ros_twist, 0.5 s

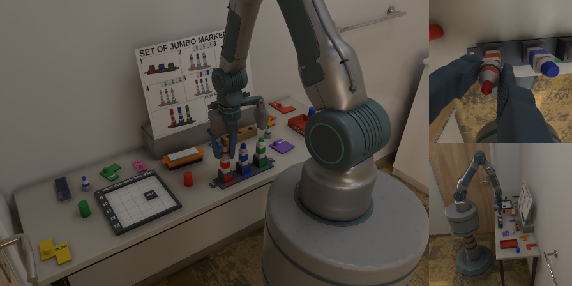R 408 -54 107, -1 1 -100, -55 -84 0, 26. Base. Camera -233 610 784, 60 -56 -57, -70 -72 -2

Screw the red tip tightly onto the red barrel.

twist: {linear: {x: -0.011, y: 0.014, z: -0.002}, angular: {x: -0.01, y: 0.00, z: -1.27}}
gripper: {position: 0.016}
cmd_vel: {linear: {x: 0.000, y: 0.000}, angular: {z: 0.000}}
